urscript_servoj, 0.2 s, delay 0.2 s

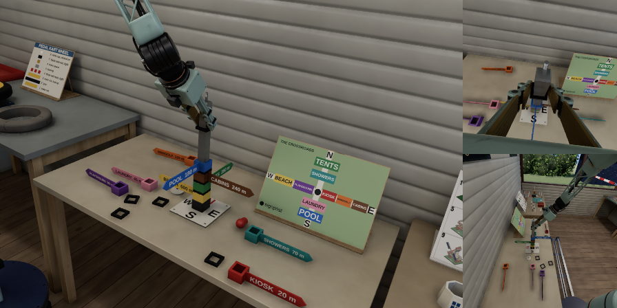R joints 67 41 108 74 39 49, 539 -683 368, 65 0 -76, 0 -100 0, 46. Torso joints 239. Camera -446 -1371 839, 78 45 -44, 53 -84 8
servoj([1.1713, 0.7213, 1.8825, 1.2892, 0.6753, 0.8588])
rq_move(188)
set_torso([0.239])

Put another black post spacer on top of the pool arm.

servoj([1.1700, 0.8287, 1.8970, 1.4466, 0.6423, 0.6635])
rq_move(206)
